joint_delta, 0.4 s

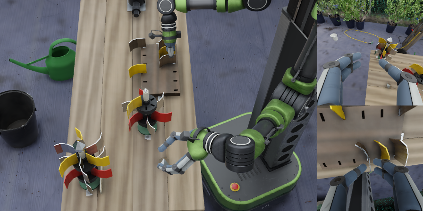R joints 30 -16 99 32 -91 81, 312 -307 99, -11 -8 -99, -36 -92 12, 15, tips 0 -17 145, 12 15 147, -12 16 147. L joints 28 13 104 69 -104 47, 622 303 424, 78 -28 -56, -34 -94 0, 40, tips 0 29 145, 12 -28 147, -12 -28 147. Torso joints 840. Base. Camera 873 844 1543, -23 -52 -82, -91 41 -1

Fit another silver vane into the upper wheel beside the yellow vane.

R498508457501533486485t500508500i500491500m500492500 L500500500500500500499t500499500i500500500m500501500 B500500500
